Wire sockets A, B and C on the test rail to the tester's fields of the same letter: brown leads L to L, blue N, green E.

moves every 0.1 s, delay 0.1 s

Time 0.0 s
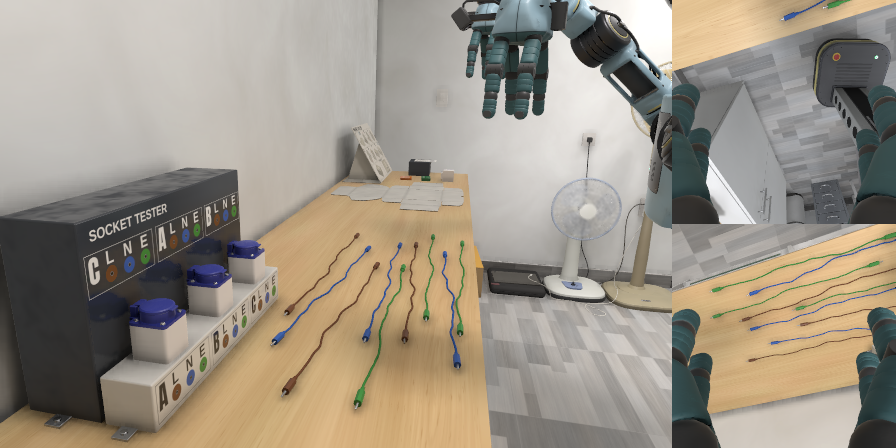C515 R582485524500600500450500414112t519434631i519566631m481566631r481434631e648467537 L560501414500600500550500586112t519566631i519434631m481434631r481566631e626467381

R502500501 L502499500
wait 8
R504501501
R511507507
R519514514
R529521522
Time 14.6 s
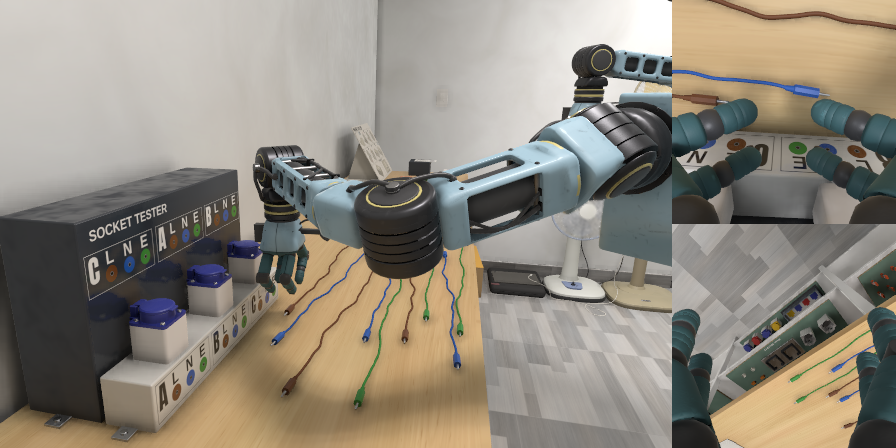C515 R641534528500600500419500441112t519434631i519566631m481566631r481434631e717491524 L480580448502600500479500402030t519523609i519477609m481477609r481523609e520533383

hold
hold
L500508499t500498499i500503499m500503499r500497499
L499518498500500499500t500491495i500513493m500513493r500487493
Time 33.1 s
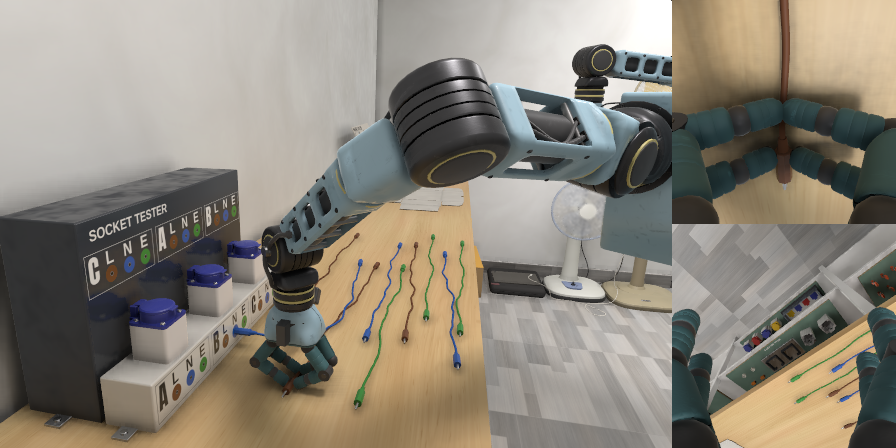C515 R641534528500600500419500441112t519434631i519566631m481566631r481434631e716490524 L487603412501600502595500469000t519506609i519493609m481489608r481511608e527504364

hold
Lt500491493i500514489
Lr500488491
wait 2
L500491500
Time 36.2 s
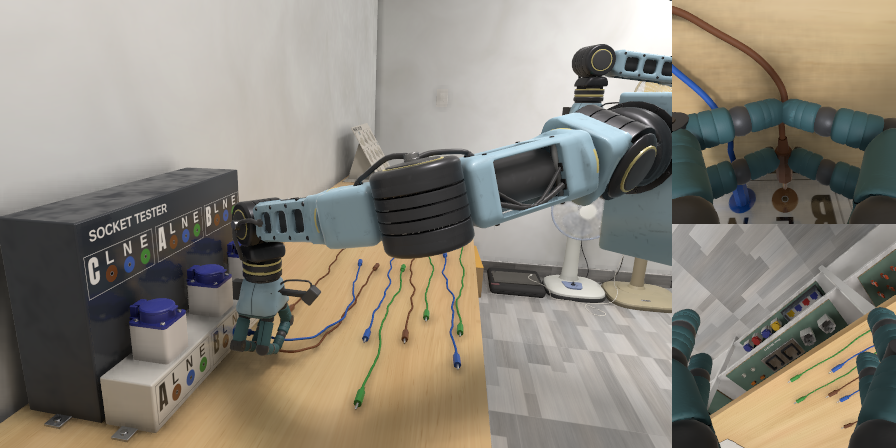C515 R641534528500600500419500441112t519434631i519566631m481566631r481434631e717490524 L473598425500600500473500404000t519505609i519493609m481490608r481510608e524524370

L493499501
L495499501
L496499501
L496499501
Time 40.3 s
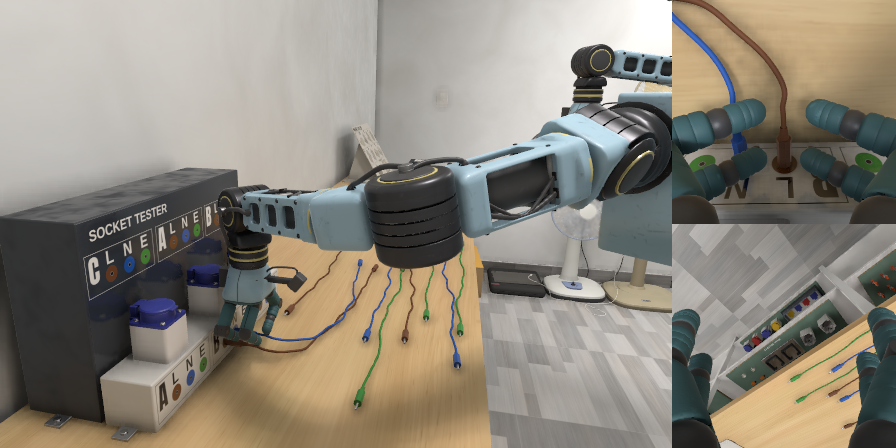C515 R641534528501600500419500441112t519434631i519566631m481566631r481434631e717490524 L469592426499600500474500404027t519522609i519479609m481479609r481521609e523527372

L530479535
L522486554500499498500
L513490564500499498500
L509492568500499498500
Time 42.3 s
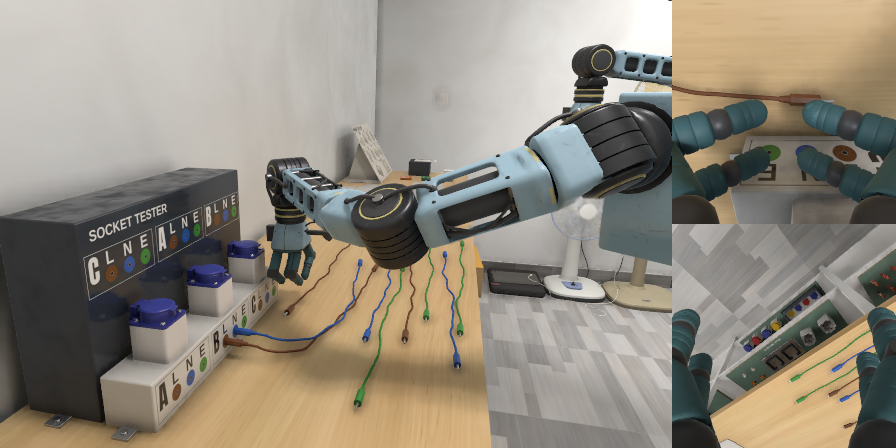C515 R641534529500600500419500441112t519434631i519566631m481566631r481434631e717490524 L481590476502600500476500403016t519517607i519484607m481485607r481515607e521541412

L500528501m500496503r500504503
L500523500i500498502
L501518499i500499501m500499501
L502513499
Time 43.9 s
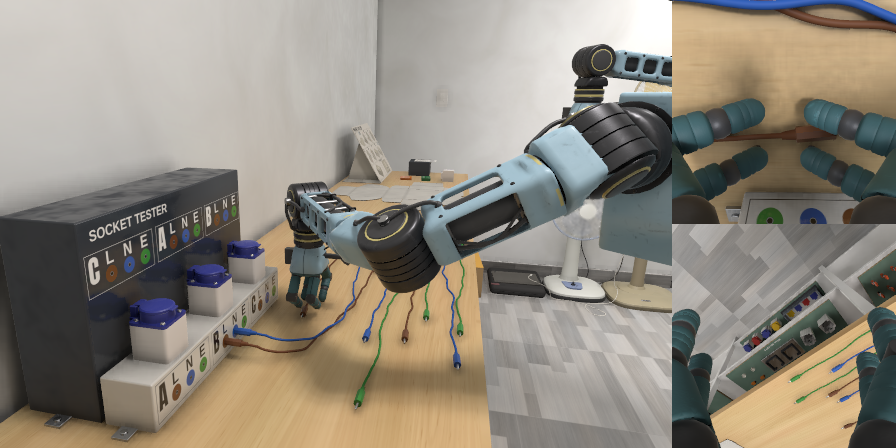C515 R641534528500600500419500441112t519434631i519566631m481566631r481434631e717490524 L489599474502600500478501403022t519519609i519481609m481481609r481519609e524547406

L499484500500461500500
L499486500500457499500
L499489500500456499500
L499490500500455500500
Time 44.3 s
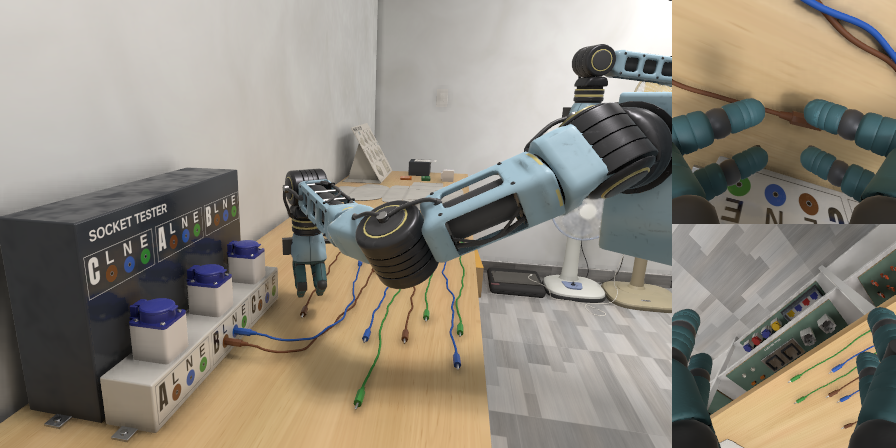C515 R641534528500600500419500441112t519434631i519566631m481566631r481434631e717490524 L489593475502600501523500403022t519519609i519481609m481481609r481519609e523545406

L500490501500455500500
L500490501500455500500
L499490500500455500500
L499490500500455500500
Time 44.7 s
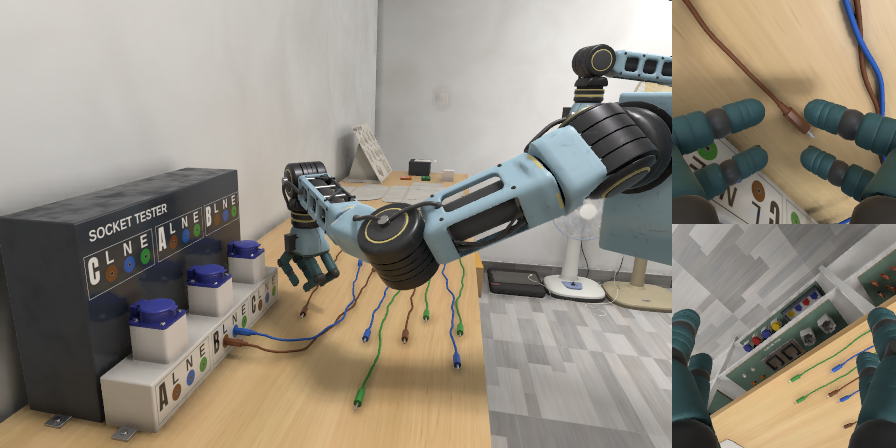C515 R641534528500600500419500441112t519434631i519566631m481566631r481434631e717490524 L488590475501600502570500429022t519519609i519481609m481481609r481519609e524547407

L499489500500455500500
L499488500500457500500
L499491500500470500500
L500495500
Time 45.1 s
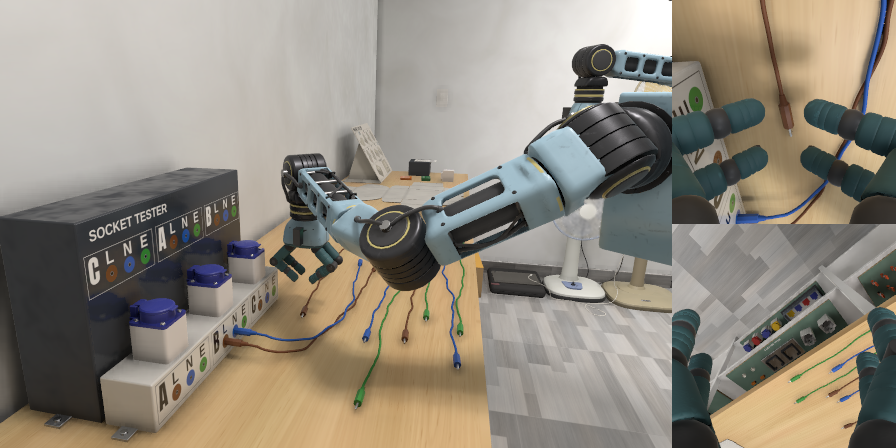C515 R641534528500600500419500441112t519434631i519566631m481566631r481434631e717490524 L488586475501600502597500475022t519519609i519481609m481481609r481519609e525548409

hold
L501499499
hold
L501501499500500500500t500499500r500499500
L500509499500498500500t500497498i500505497m500505497r500494497
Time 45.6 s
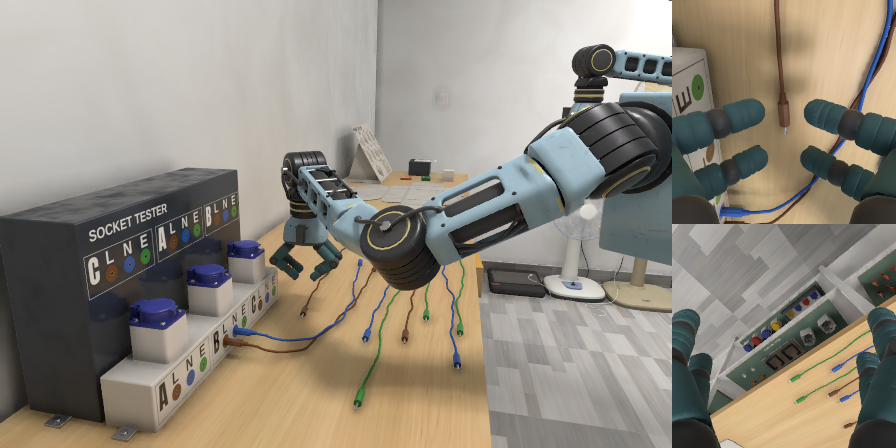C515 R641534528500600500419500441112t519434631i519566631m481566631r481434631e717490524 L488586475500600502598500482022t519519609i519481609m481481609r481519609e525548410

L500519500500496500500t500498500i500502500m500502500r500497500
L500528500500495500500t500496498i500507496m500508496r500493496
L500532500500494501500t500501501i500499501m500499501r500501501
L500530499t500497498i500506497m500506497r500494497
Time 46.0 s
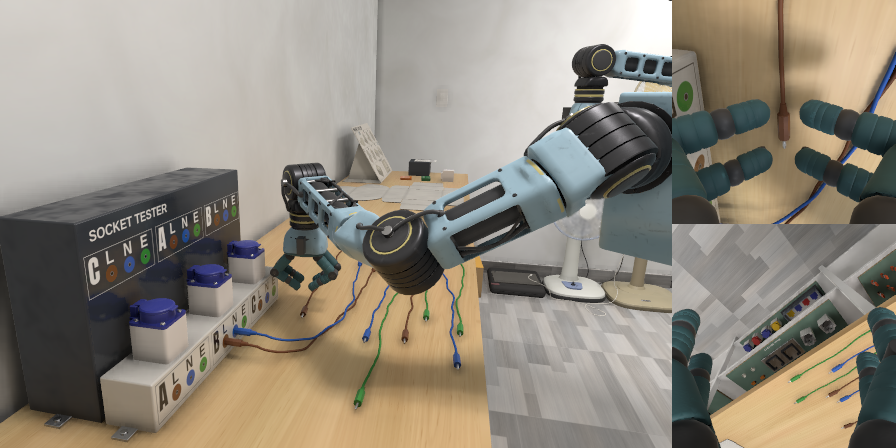C515 R641534528500600500419500441112t519434631i519566631m481566631r481434631e717490524 L487593476501600502599500486014t519516607i519485607m481486607r481514607e526550410

L500527499t500501502i500498502m500497502r500503502
L500521499r500502502
L500515499
L501508499
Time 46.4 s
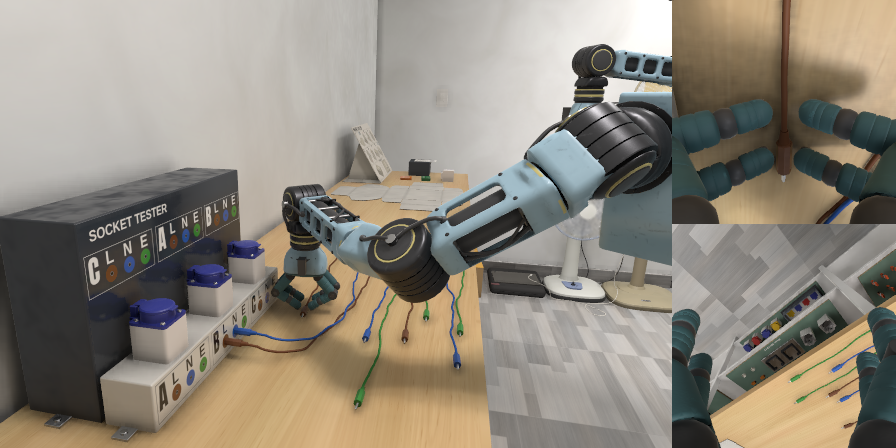C515 R641534528500600500419500441112t519434631i519566631m481566631r481434631e717490524 L487602475500600502599500489015t519516609i519485608m481485608r481515608e528552410

hold
L501502499500499500500
hold
Lr500502501
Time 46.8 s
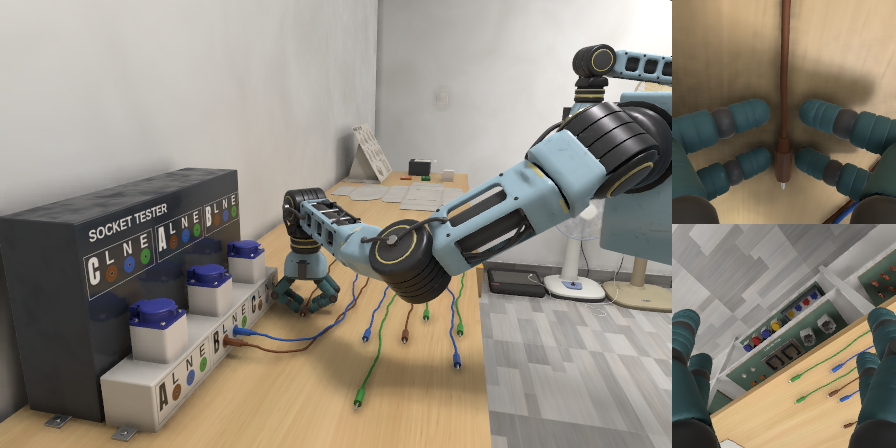C515 R641534528500600500419500441112t519434631i519566631m481566631r481434631e717490524 L487603475500600502599500490016t519516609i519484609m481484608r481515608e528553410

Lt500495500i500505500m500504501r500496501
hold
L500502500m500504501
Lt500495501i500505501m500504501r500496501
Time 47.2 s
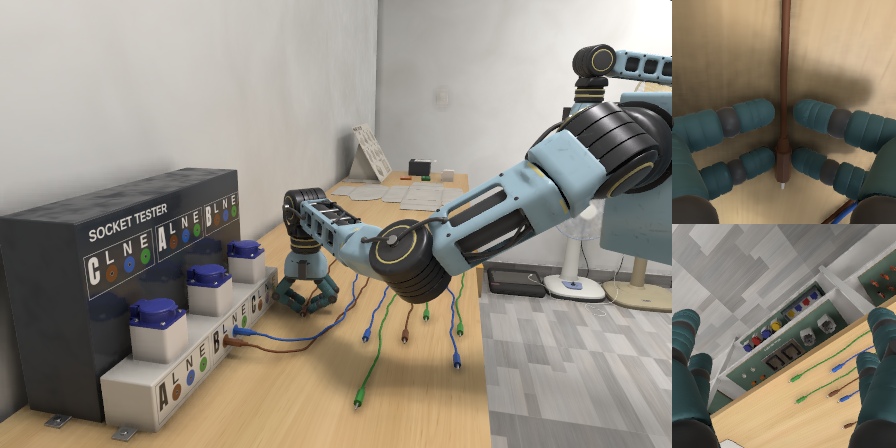C515 R641534528500600500419500441112t519434631i519566631m481566631r481434631e717490524 L487603475500600502600500490009t519512609i519487609m481487608r481512608e528553410

Lt500495501i500505501m500499501r500501501
L500503499t500495500i500505500
Lt500495500i500505500
L501503499t500495500i500505500
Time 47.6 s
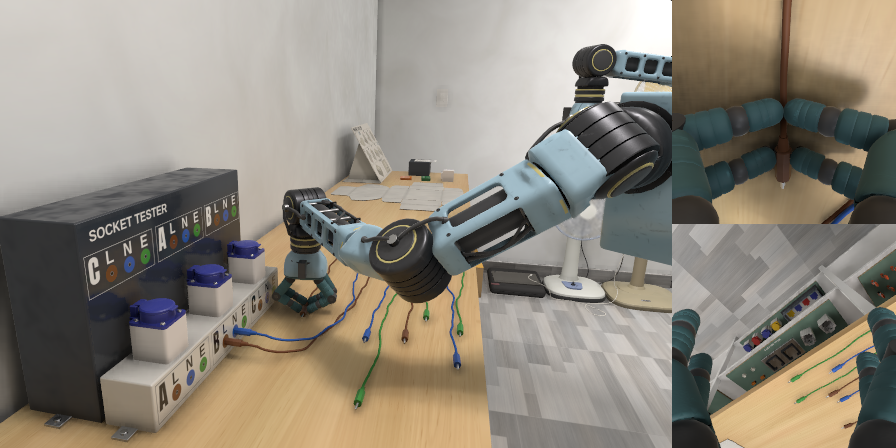C515 R641534528500600500419500441112t519434631i519566631m481566631r481434631e717490524 L487603476500600502600500490000t519507609i519492609m481487608r481512608e528553410

L501502499t500495500i500505500
Lt500498498i500504497m500504498r500497498
Lt500494494i500510492m500510494r500490494
Lt500491492i500515488m500514490r500486490
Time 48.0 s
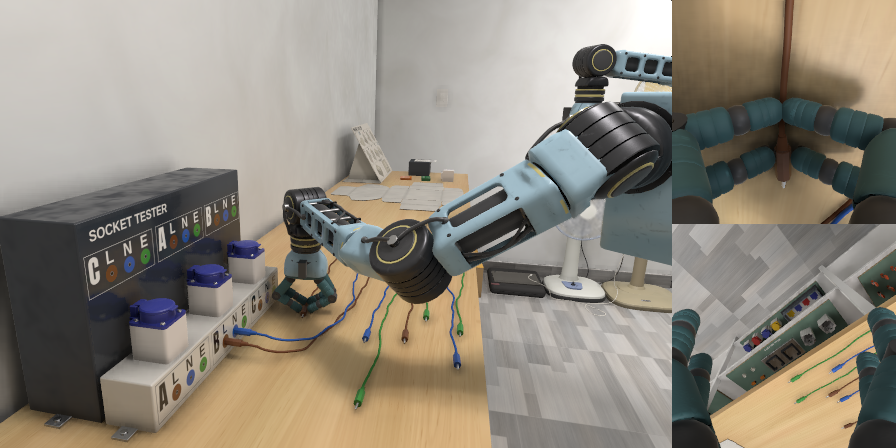C515 R641534528500600500419500441112t519434631i519566631m481566631r481434631e717490524 L487603476500600502600501490000t519506610i519492610m481487609r481512608e528553410

Lt500491492i500515488m500514490r500486490
Lm500513491
Lr500488491
hold
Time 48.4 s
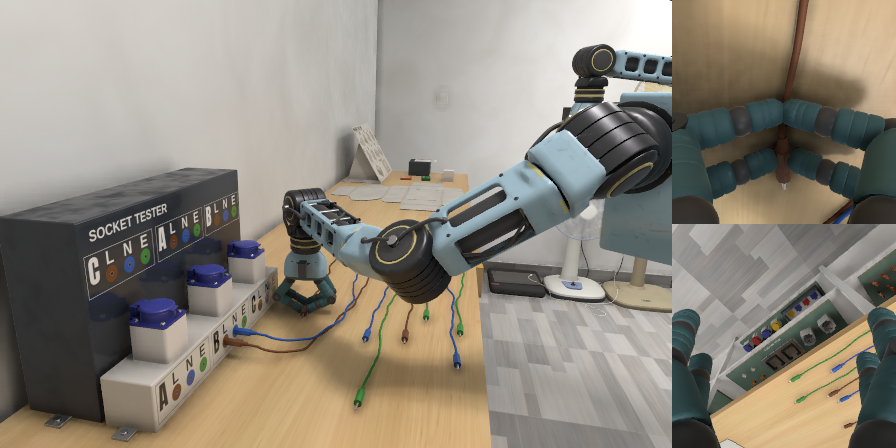C515 R641534528500600500419500441112t519434631i519566631m481566631r481434631e717490524 L487603476500600502600500490000t519505608i519493609m481489608r481510607e528553410

hold
L501491497500502500500
L501483494500505500500
L501479490500518500500
L502483487500531500500
L503488486500540500500
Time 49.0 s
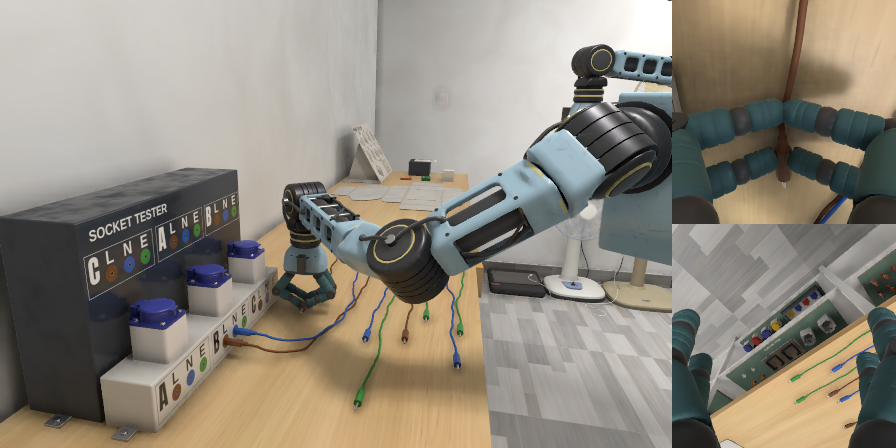C515 R641534529500600500419500441112t519434631i519566631m481566631r481434631e717490524 L487599474500600502598501483000t519505608i519493609m481489608r481510608e527552408

L503492486499544500500
L502495486499545500500
L502497486499545500500
L502498486499544500500
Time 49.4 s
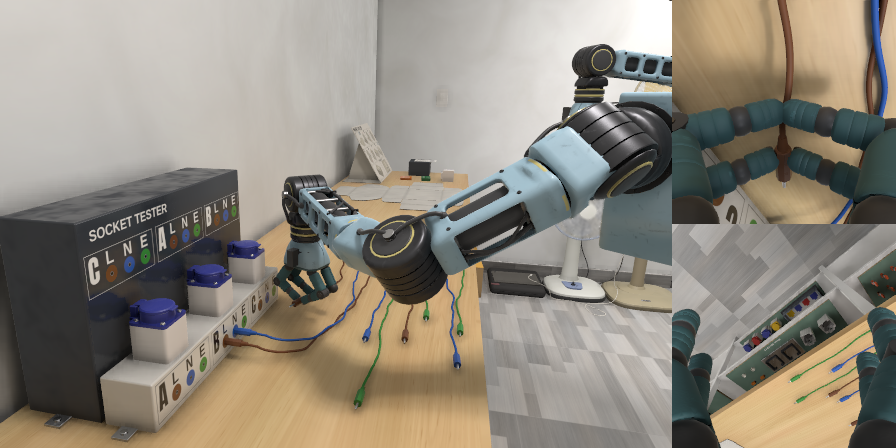C515 R641534528500600500419500441112t519434631i519566631m481566631r481434631e717490524 L488596469500600501577501437000t519505608i519493609m481489608r481510608e525549402

L502498486500544500500
L502498486500545500500
L501499485500545500500
L498501485499545500500
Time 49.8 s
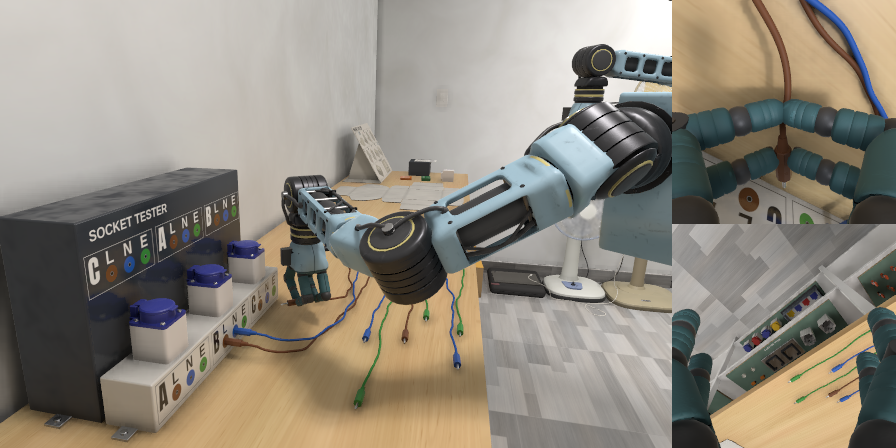C515 R641534528500600500419500441112t519434631i519566631m481566631r481434631e717490524 L488595465500600501533501406000t519505608i519493609m481489608r481510608e524547396

L496503485499543501500
L491506489500534501500
L488508494500523500500
L490506498500512500500
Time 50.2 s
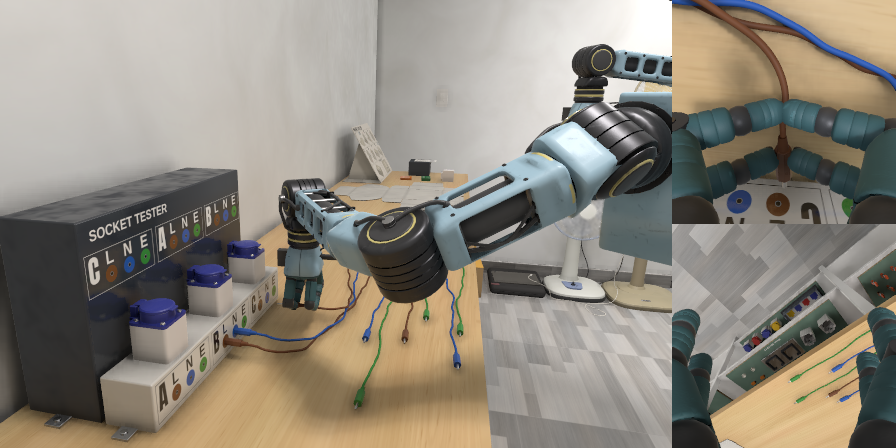C515 R641534528500600500419500441112t519434631i519566631m481566631r481434631e717490524 L487596460499600500483500402000t519505608i519493609m481489608r481510608e523544392

hold
hold
hold
hold
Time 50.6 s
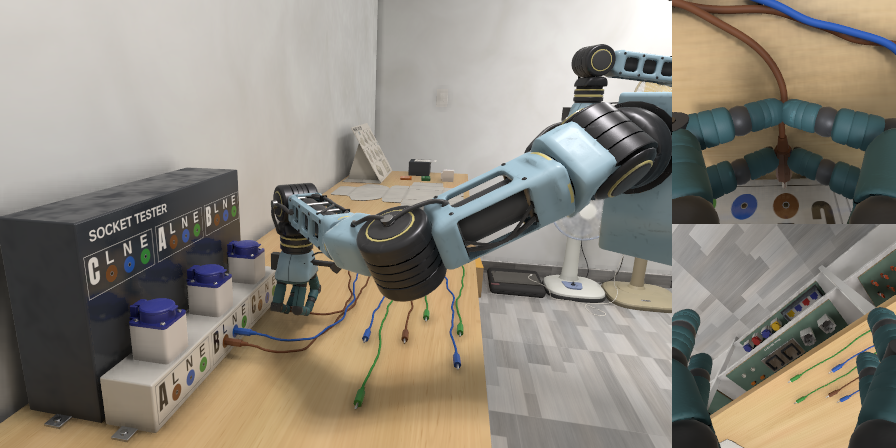C515 R641534528500600500419500441112t519434631i519566631m481566631r481434631e717490524 L484598460500600500472500404000t519505608i519493609m481489608r481510608e523544393

L496499500500499500500
L492498501500498499500
L489498502
L489498503
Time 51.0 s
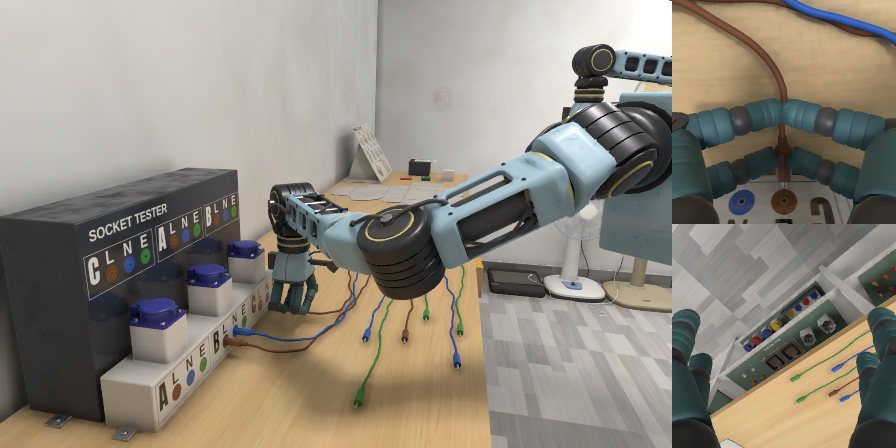C515 R641534528500600500419500441112t519434631i519566631m481566631r481434631e717490524 L482598460500600500474500404000t519505608i519493609m481489608r481510608e523544394

L491498502
L493498502
L494499501
L495499501
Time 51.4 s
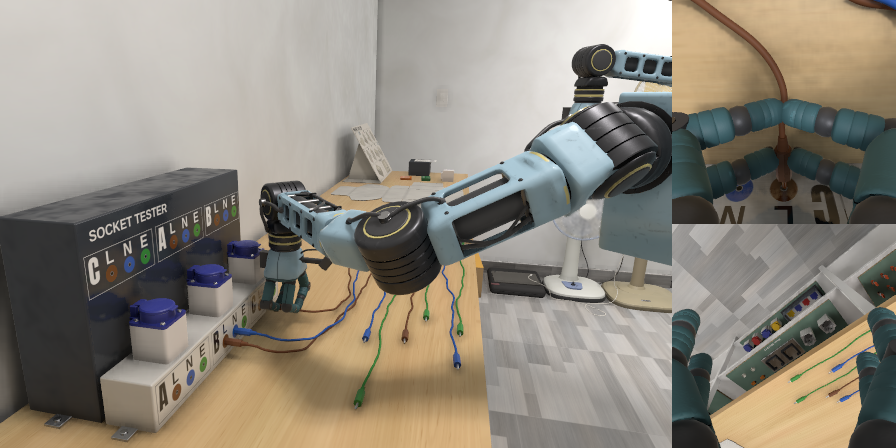C515 R641534528500600500419500441112t519434631i519566631m481566631r481434631e717490524 L479597461501600500474500403000t519505608i519493609m481489608r481510608e522544397

L496499501
L496499500
hold
hold
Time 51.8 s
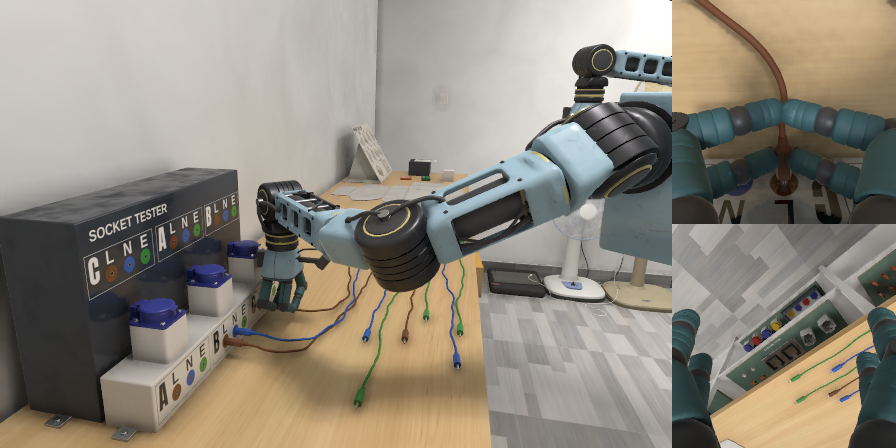C515 R641534528500600500419500441112t519434631i519566631m481566631r481434631e717490524 L478597461500600500474500403000t519505608i519493609m481489608r481510608e522544399

hold
Lt500488489i500519481m500518484r500482484
L500500499t500485486i500522476m500520480r500480480
L499500499r500479480
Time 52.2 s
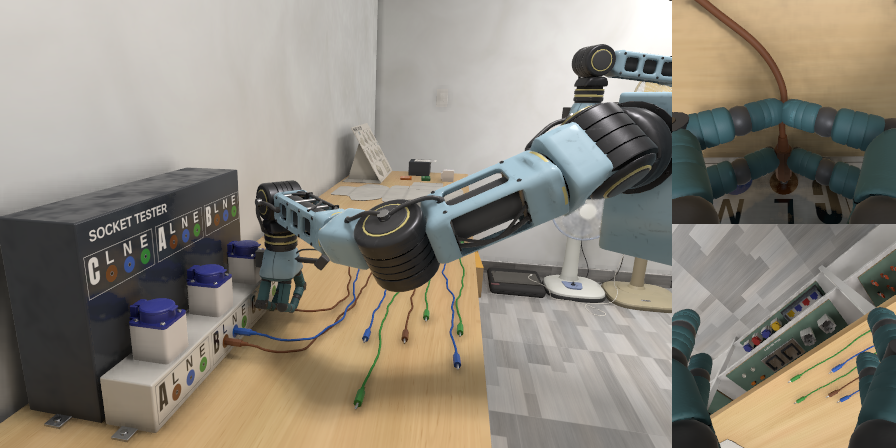C515 R641534529500600500419500441112t519434631i519566631m481566631r481434631e717490524 L477597461500600500474500403000t519505608i519493609m481490608r481510608e522544399

L498501500t500486487i500521478m500519482r500481482
L496501500i500521477
L494502501m500519482r500481482
L493502501t500485486i500522476m500519481r500481481
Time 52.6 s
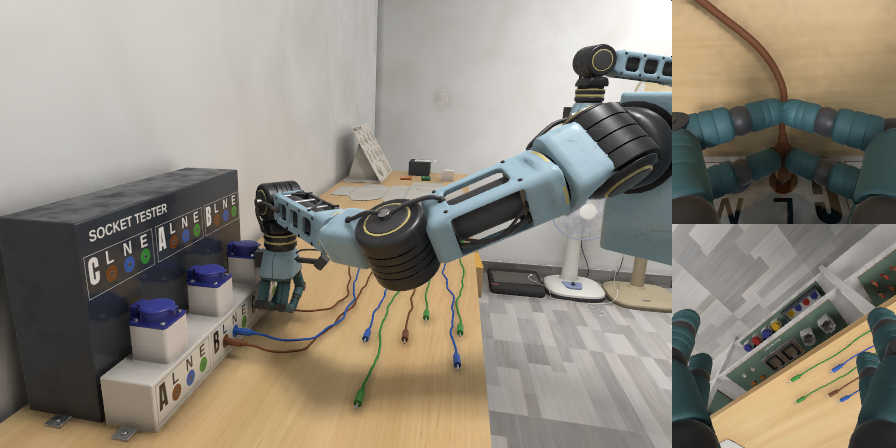C515 R641534528500600500419500441112t519434631i519566631m481566631r481434631e717490524 L477597461500600500474500403000t519505608i519493609m481491607r481509607e522544400

L492502501
L491502501
L490502502
L492503501499500499500
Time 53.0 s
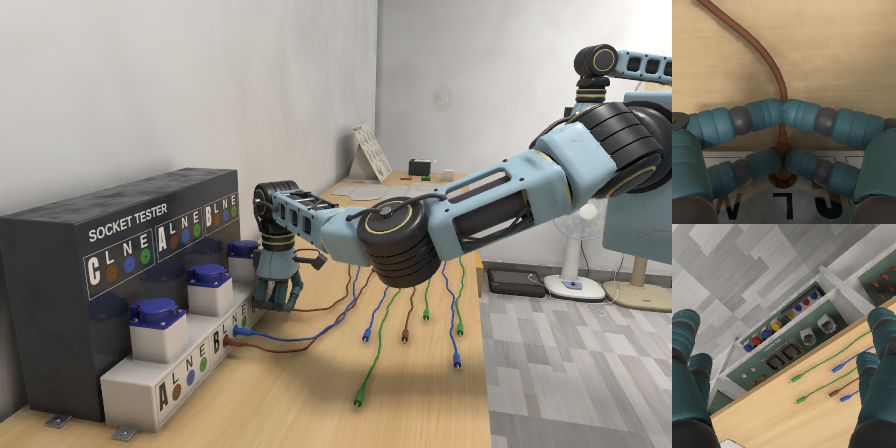C515 R642534528500600500419500441112t519434631i519566631m481566631r481434631e716490524 L475597462500600500474500403000t519505608i519493609m481491607r481509607e522543401

L493503501
hold
hold
L496503500
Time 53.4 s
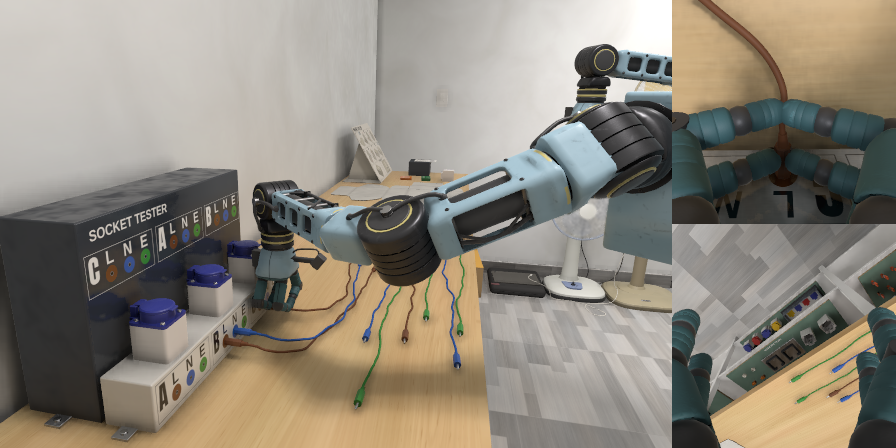C515 R642534528500600500419500441112t519434631i519566631m481566631r481434631e716490524 L475597462499600500474500403000t519505608i519493609m481491607r481509607e522543402

L500502499
L502502499
L504501499
L501502499
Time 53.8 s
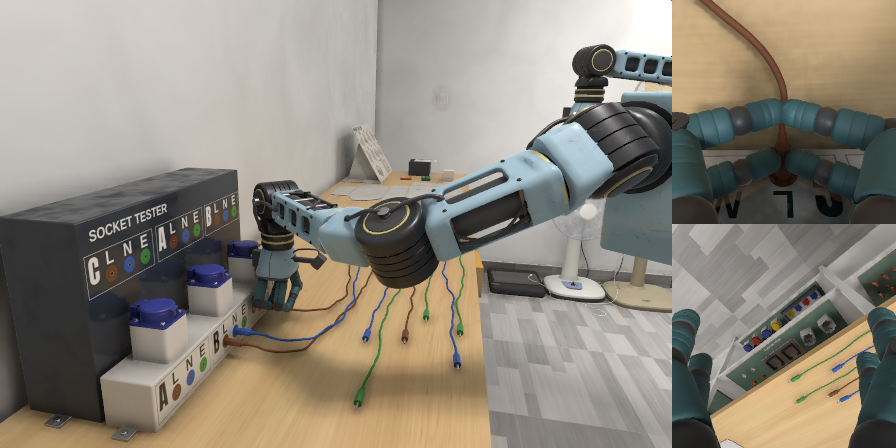C515 R641534529500600500419500441112t519434631i519566631m481566631r481434631e716490524 L475597462499600500474500403000t519505608i519493609m481491607r481509607e522543401

L498503500
hold
hold
hold
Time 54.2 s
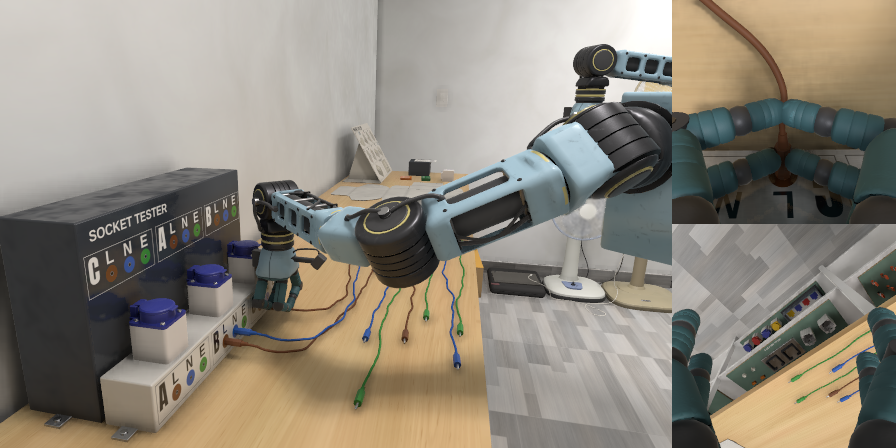C515 R642534528500600500419500441112t519434631i519566631m481566631r481434631e717490524 L475597462500600500474500403000t519505608i519493609m481491607r481509607e522543401

hold
L500503499t500488488i500520479m500517484r500483484
L502501499t500499495i500507490m500507493r500494493
L503493498t500513499i500490498m500492500r500509500
L507483498500498499500t500518501i500484500m500486502r500514502
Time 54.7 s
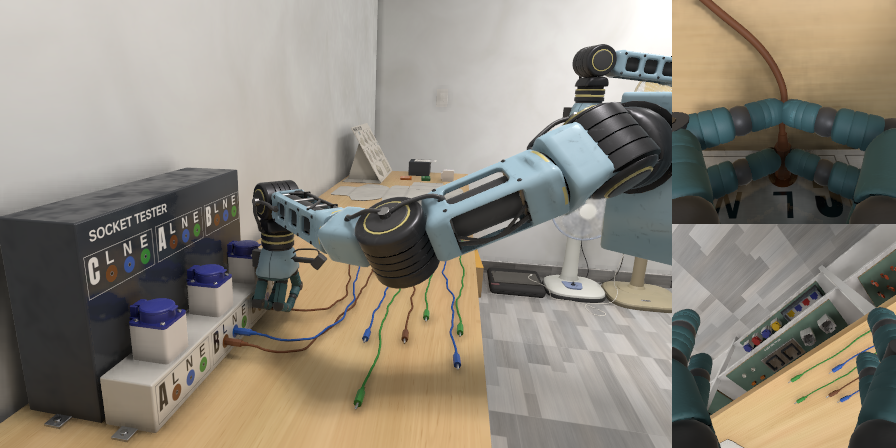C515 R641534529500600500419500441112t519434631i519566631m481566631r481434631e716490524 L475597462499600500474500403000t519505608i519493609m481490607r481509607e522543401

L515474495500489499500t500518502i500481502m500484503r500516503
L525471493500477499500t500509502i500488502m500490503r500511503
L531477491500467499500i500495501m500496501r500504501
L534485490500461499500
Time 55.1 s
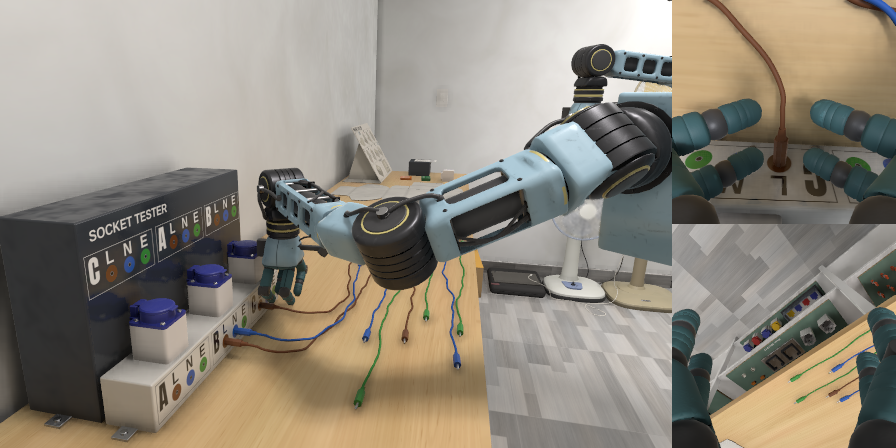C515 R641534528500600500419500441112t519434631i519566631m481566631r481434631e717490524 L479590461500600500486500401030t519524609i519478609m481477609r481523609e521542397

L534492490500458499500t500499500e503501479
L533496491500457499500
L532497491500457498500
L532498491500457498500
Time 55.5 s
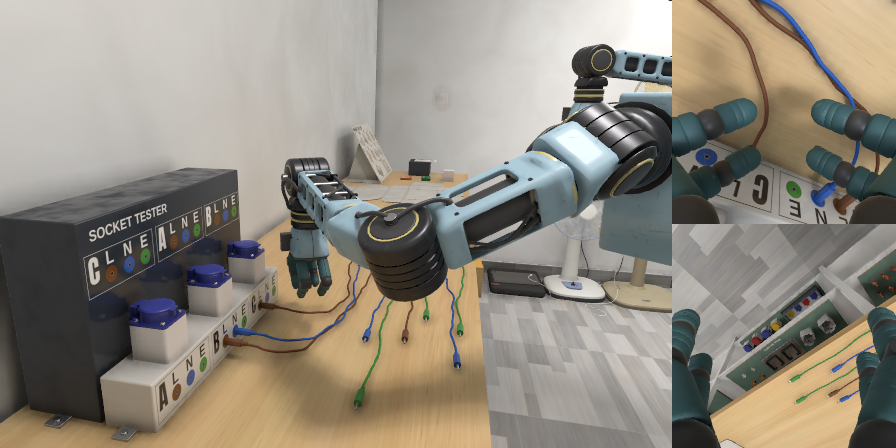C515 R641534528500600500419500441112t519434631i519566631m481566631r481434631e717490524 L491586458500600500534500406030t519523609i519477609m481477609r481523609e523543389

L532499490500458498500
L532499490500458499500
L533499489500458499500
L535499490500458499500
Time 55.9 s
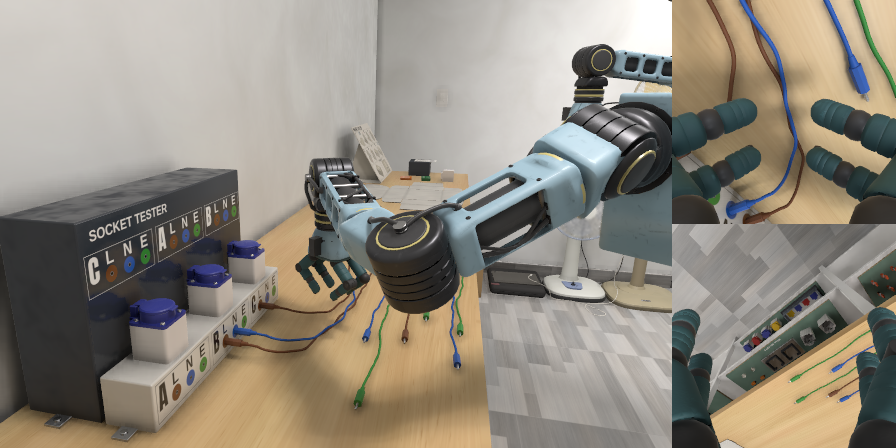C515 R641534528500600500419500441112t519434631i519566631m481566631r481434631e717490524 L502586454501600501576500435030t519523609i519477609m481477609r481523609e525543382

L535500489500462499500
L532500490500469499500e505496485
L522500493500481499500e502494490
L511499497500491500500
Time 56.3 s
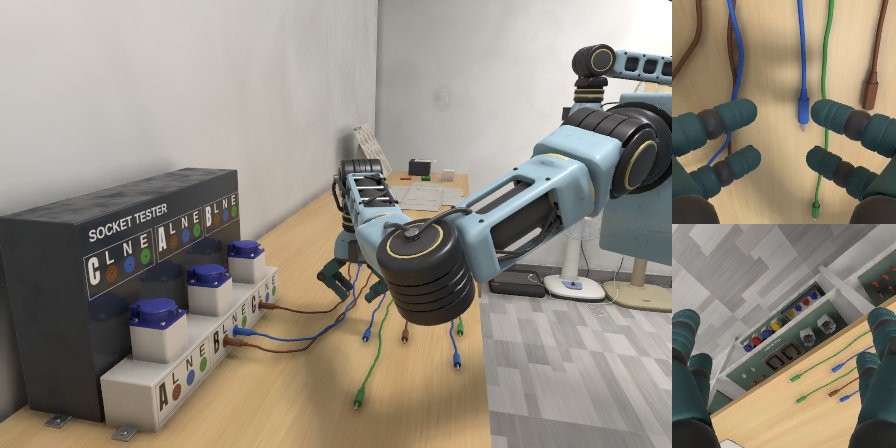C515 R641534528500600500419500441112t519434631i519566631m481566631r481434631e717490524 L513586451501600502597500476030t519523609i519477609m481477609r481523609e527544376

L503499499500497500500
L501500499
hold
hold
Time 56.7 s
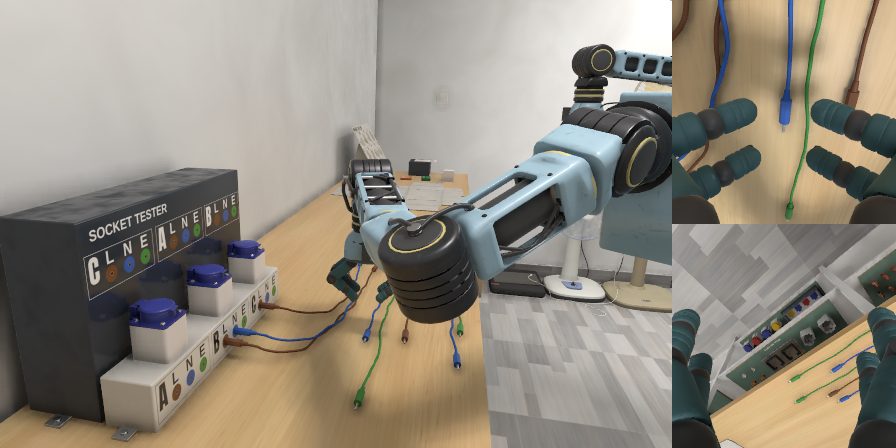C515 R641534529500600500419500441112t519434631i519566631m481566631r481434631e717490524 L516586450501600502599500484030t519523609i519477609m481477609r481523609e527542375

L502508501500502500500t500495500i500505500m500505500r500495500
L503517502500503500500
L503525503500504500500t500495500i500505500m500505500r500495500
L503527502500505500500t500498499i500503499m500503499r500497499
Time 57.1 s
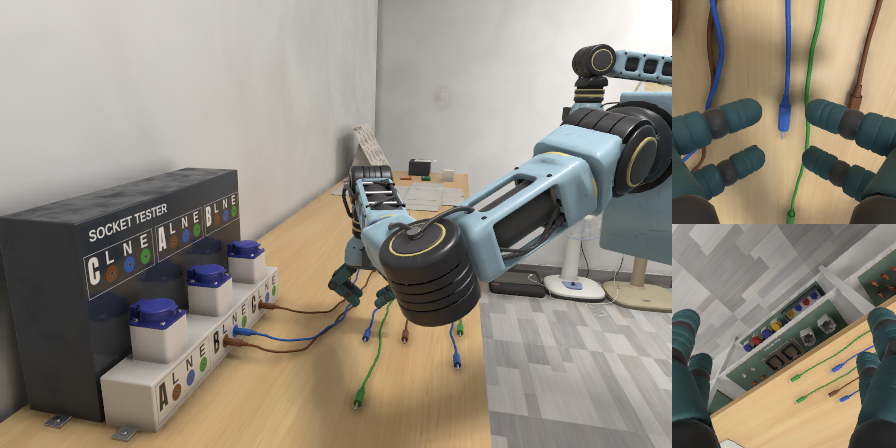C515 R641534528500600500419500441112t519434631i519566631m481566631r481434631e717490524 L517590451501600502598499482022t519519609i519480609m481480609r481520609e528543375

L502526501t500493496i500511494m500510494r500490494
L502523501t500497499i500505498m500505498r500496498
L502518500t500494497i500509495m500510495r500491495
L500513500t500503502i500496503m500497503r500503503
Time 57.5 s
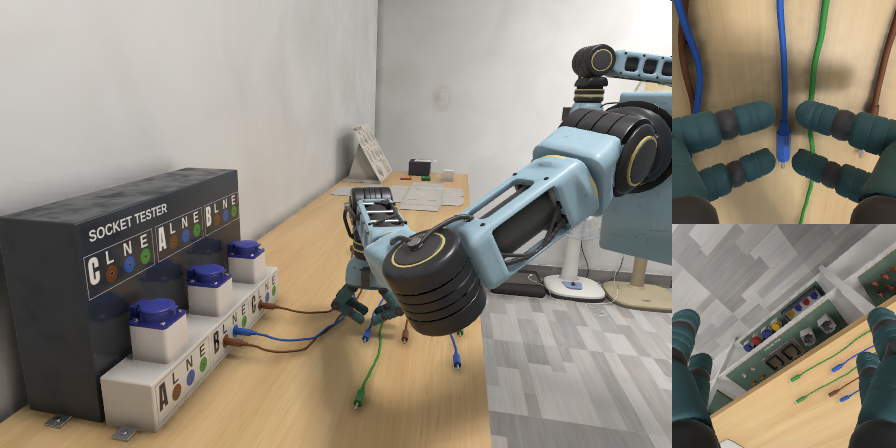C515 R641534528500600500419500441112t519434631i519566631m481566631r481434631e717490524 L517599452501600501598499478010t519514607i519488606m481487606r481513606e529546375

L497508500t500503502
L494503501
L491500502r500503502
L491500502500501501500
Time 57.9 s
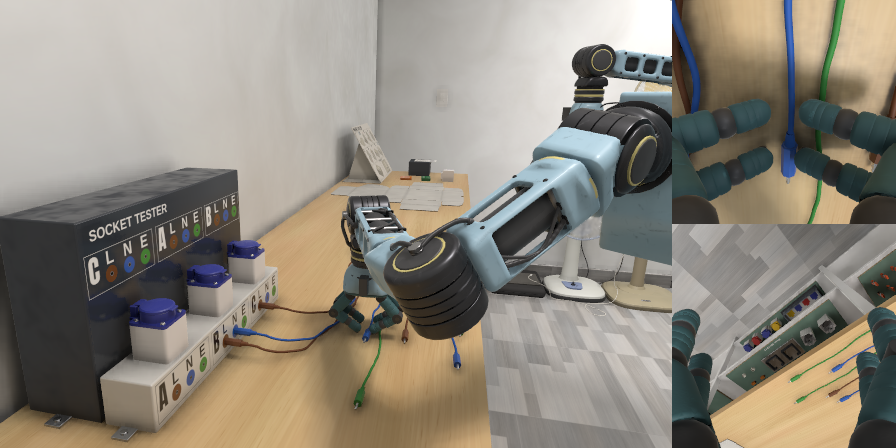C515 R641534528500600500419500441112t519434631i519566631m481566631r481434631e717490524 L516601452501600501598499478016t519516609i519484609m481485609r481515608e530548376

L495500501500503501500
L500502499500504500500r500501501
L503504498501505500500
L503505498501506500500
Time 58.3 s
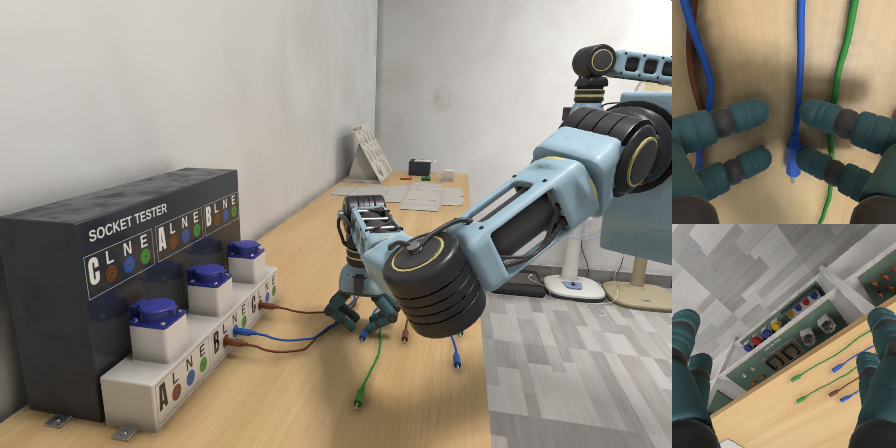C515 R641534528500600500419500441112t519434631i519566631m481566631r481434631e717490524 L514602452501600501597499475017t519516609i519483609m481484609r481516608e529548377

L502504498500505500500
hold
hold
hold
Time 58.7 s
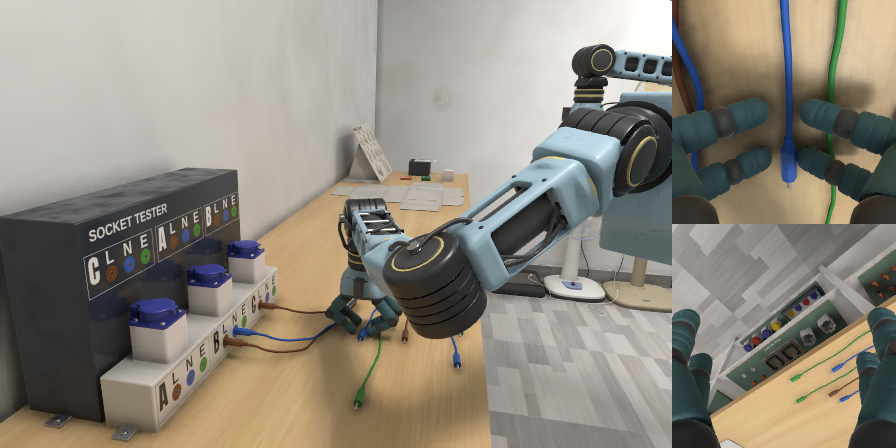C515 R641534528500600500419500441112t519434631i519566631m481566631r481434631e717490524 L515603452501600501595499470017t519516609i519483609m481484609r481517609e530548376

L502501498501499500500
L503502497501498501500
hold
L502502498m500499501r500500501
hold
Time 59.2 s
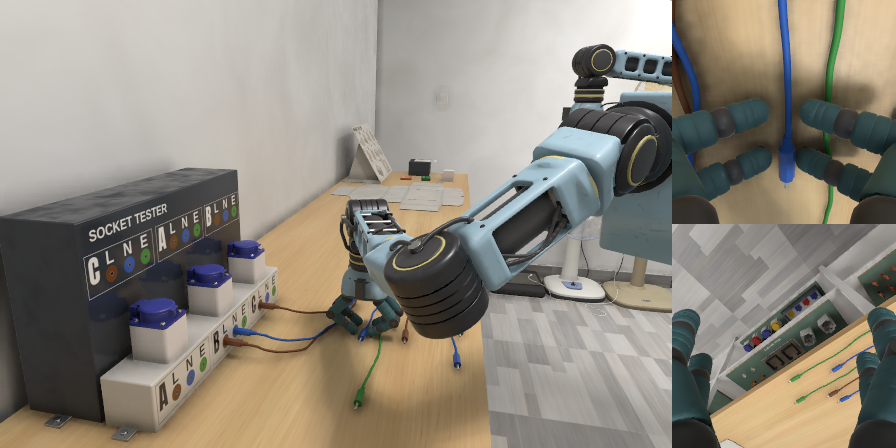C515 R641534528500600500419500441112t519434631i519566631m481566631r481434631e717490524 L515603452500600502596500471017t519516609i519483609m481484608r481516608e530547375

hold
Lr500501501
Lt500495500i500505500m500504501r500496501
hold
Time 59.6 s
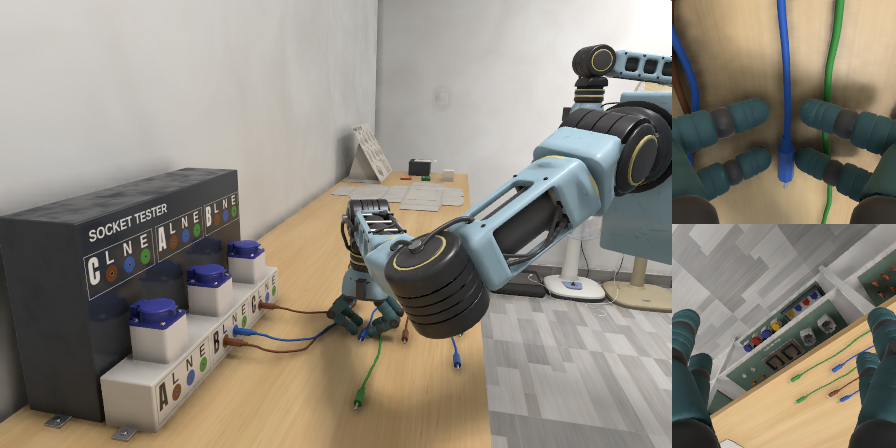C515 R641534529500600500419500441112t519434631i519566631m481566631r481434631e717490524 L515603452500600502596501472017t519516609i519483609m481484608r481515608e530547375

L501503499m500504501r500496501
Lt500495500i500505500m500504500r500496500
Lt500495500i500505500m500499500r500501500
Li500505500
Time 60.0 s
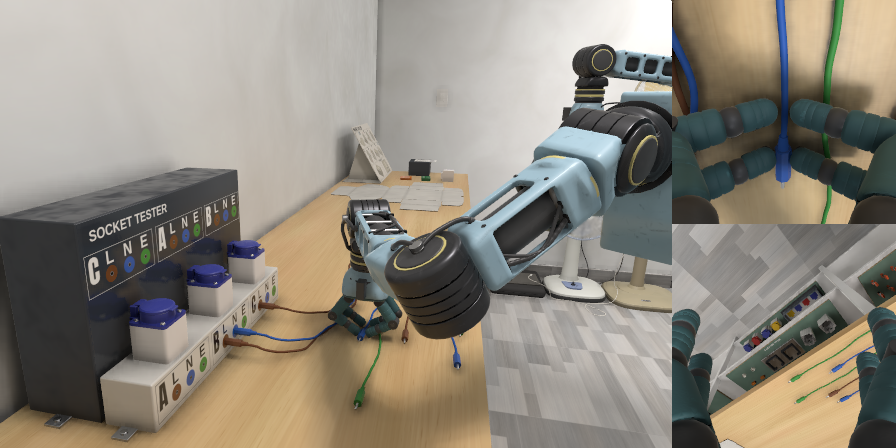C515 R641534528500600500419500441112t519434631i519566631m481566631r481434631e717490524 L515603452500600502596501472005t519510609i519489609m481487608r481512608e530547375

Lt500495500i500505500m500499501r500502501
L501502499t500496500i500505500
Lt500495500m500499501
Lt500499499i500503499m500502500r500498500
